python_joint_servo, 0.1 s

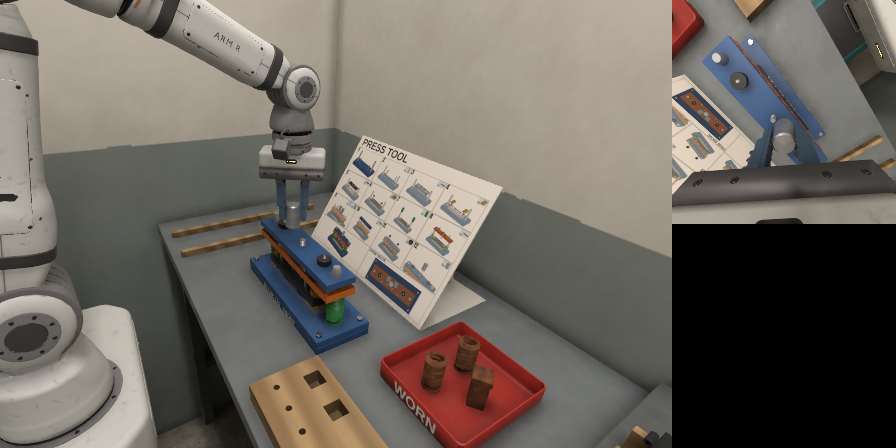R joints -8 4 114 0 62 -50, 466 57 192, 0 0 -100, -85 53 0, 27. Torso joints 410. Base. Camera 187 -529 490, 48 76 -44, 85 -52 4
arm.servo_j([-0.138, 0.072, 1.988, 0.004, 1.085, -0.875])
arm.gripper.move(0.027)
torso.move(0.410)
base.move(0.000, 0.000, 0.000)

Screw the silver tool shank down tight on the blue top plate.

arm.servo_j([-0.136, 0.112, 1.939, 0.004, 1.085, -1.016])
arm.gripper.move(0.000)
